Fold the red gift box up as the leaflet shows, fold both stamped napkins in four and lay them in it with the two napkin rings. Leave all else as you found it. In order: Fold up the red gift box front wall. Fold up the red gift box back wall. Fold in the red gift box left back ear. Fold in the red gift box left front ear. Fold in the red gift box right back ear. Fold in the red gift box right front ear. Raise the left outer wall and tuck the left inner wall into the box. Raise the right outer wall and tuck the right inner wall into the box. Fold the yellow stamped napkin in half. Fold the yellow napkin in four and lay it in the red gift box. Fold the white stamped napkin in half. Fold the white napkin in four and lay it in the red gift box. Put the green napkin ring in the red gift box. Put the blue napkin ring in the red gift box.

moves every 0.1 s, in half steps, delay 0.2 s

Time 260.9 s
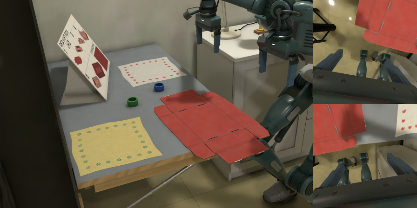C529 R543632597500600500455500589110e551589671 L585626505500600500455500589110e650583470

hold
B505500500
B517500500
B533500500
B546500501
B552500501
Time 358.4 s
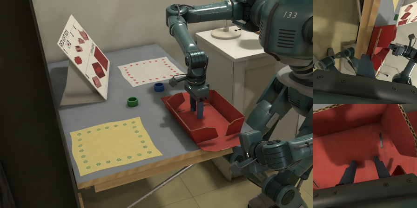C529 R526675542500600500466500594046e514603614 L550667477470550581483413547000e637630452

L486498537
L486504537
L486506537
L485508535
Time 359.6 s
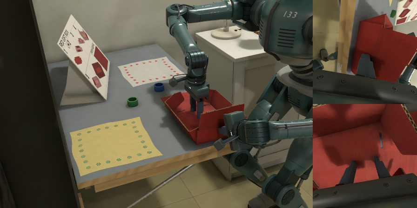C529 R526675542500600500466500594046e514603614 L542665497470550581484413547000e633632454

hold
hold
L498502501503500500510
L498500501
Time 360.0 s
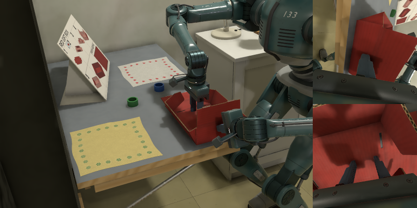C529 R526675542500600500466500594046e514603614 L541665499470550581483413547000e633632454

L498496501504502502500
L497492500507502502508
L497492500507500502500
L497490503507500502509
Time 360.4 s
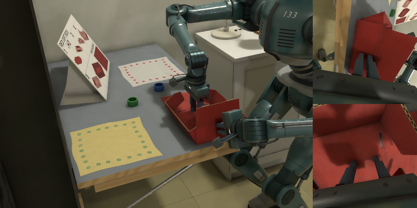C529 R526675542500600500466500594046e514603614 L542665499470548582484412546014e633633454

L495488504
L497490505503500500509
L495488507500500500500
L495488509497500500508
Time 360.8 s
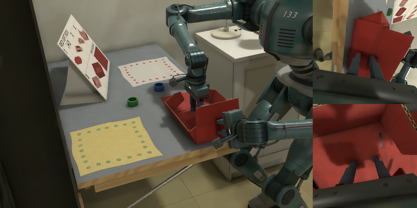C529 R526675542500600500466500594046e514603614 L542663500470545584485411543028e633633454

L493490511497500500500
L493492511496500498509
L493492511496500498500
L495492509496500498503
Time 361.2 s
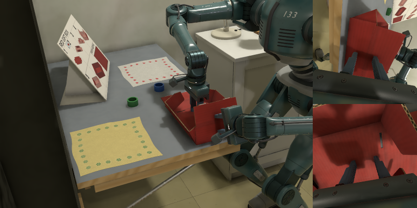C529 R526675542500600500466500594046e514603613 L541661501470547583484412545044e632632454

L495496509490500498500
L495498509485500494500
L495500509481500492500
L496504508478500492500
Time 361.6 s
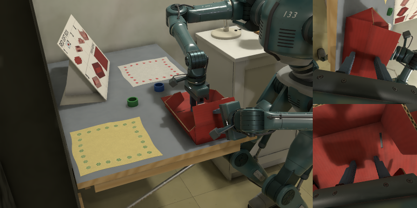C529 R526675542500600500466500594046e514603613 L540660503471553580483415550050e630630453

L495506507478500492500
L495506507478500492500
L497506505478500492500e479476496
L497506505478500492500
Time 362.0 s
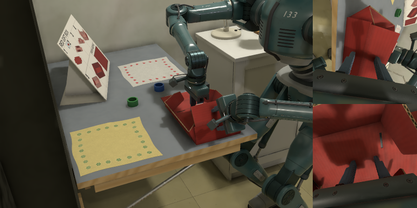C529 R526675542500600500466500594046e514603613 L540660504474566571478425562051e627626453

L497508505477500490500
L497510505477500490500
L498510504478500492500
L498512501478500492500
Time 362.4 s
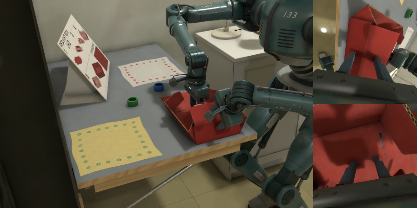C529 R526675542500600500466500594046e514603613 L539660505478577560474436572051e624623452

L498512501477500490500
L498514501477500490500
L498512501478500492500
L498512501480500491500
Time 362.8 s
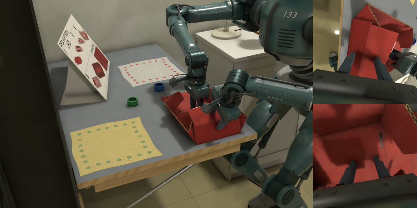C529 R526675542500600500466500594046e514603613 L539661506483587545470452582051e617619453

L500512500484500493500
L500512500488500494500
hold
hold
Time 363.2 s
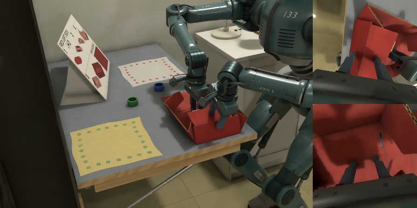C529 R526675542500600500466500594046e514603613 L539662506486593534468463588051e613617454

hold
L499512498502502499500
L500510497507502499500
L500508497513500503500
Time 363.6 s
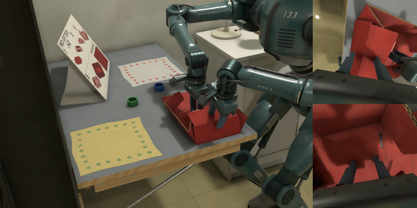C529 R526675542500600500466500594046e514603613 L539662506487594533468465588051e613617454

L500502497518500506500
L501500494523500507500
L501498494525500508500
L501498494525500508500
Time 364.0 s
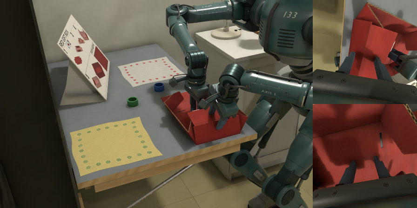C529 R526675542500600500466500594046e514603613 L539661506483588544471453583051e618620453

L501498494525500508500
L499498493526500507500
L499498493525500508500
L499500493525500508500
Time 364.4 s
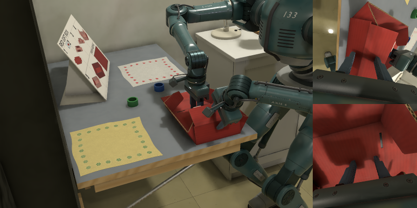C529 R526675542500600500466500594046e514603614 L539660505479579558474438574051e623623452

L499500493525500508500
L499500493526498510500
L501500492525498508495e521514501
L501502492521500506500
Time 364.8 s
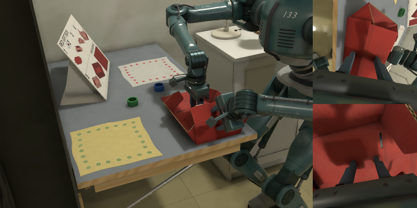C529 R526675542500600500466500594046e514603614 L540660504474563573479422559051e629628453

L501506492517500505484
L503512487511500504500
L505518483507500502473
L503518482
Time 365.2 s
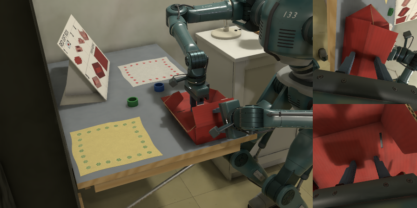C529 R526675542500600500466500594046e514603613 L540660503470550581483414548051e631630453

L503520482502500499470
L505520481
L506520479497500500481
L506518479496500498500
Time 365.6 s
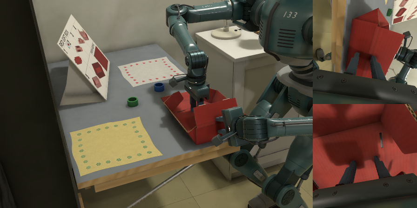C529 R526675542500600500466500594046e514603613 L542663499470547583484412544025e633632454

L507518477496500498493
L505516478496500498500
L505516478
L505518481
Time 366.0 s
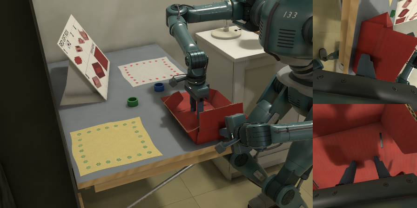C529 R526675542500600500466500594046e514603613 L544667494470549582484413546000e634632453

L506516482
L503512487
L500508490
L499506496
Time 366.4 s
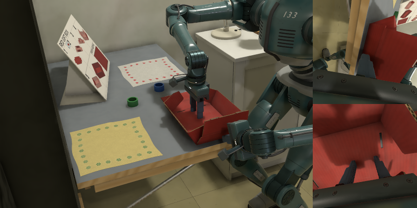C529 R526675542500600500466500594046e514603613 L545670490470550582483413547000e635633454

hold
hold
hold
R501514502
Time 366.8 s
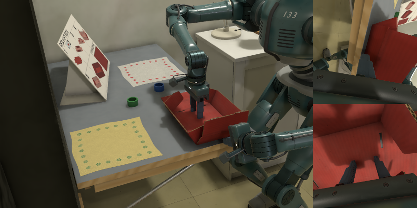C529 R526675542500600500466500594046e514603613 L545670489470550582483413547000e635633454

R500506503502500499503
R500492503
R500474500500502500505
R500456500500510500500
R500448503500518500505
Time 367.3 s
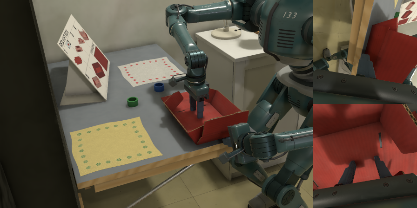C529 R526673542500600500467500594054e514602614 L545671489471550582483413547000e635633454

R498446504500526500500
R498446504500532500506
R498450504500536500500
R498458504500536500504
